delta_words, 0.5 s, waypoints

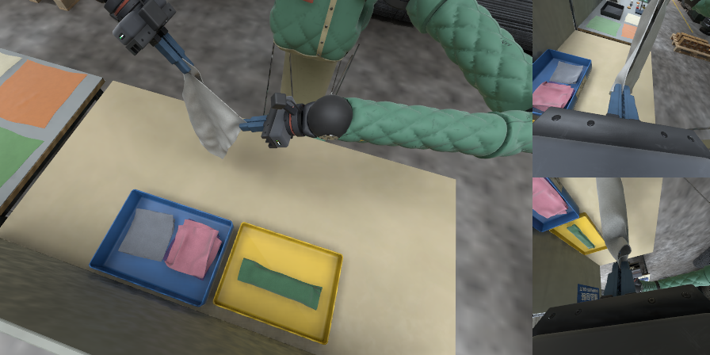R -158 384 421, 59 77 -25, 39 0 92, 3. L -32 498 354, -84 48 24, 27 0 96, 2. Base. Camera 847, 3 92 40, 100 -4 0

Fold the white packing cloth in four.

R left 6 up 5 away 1 ccw 5 tipleft 1 open 3 L right 0 tipaway 0 close 1 B500500500
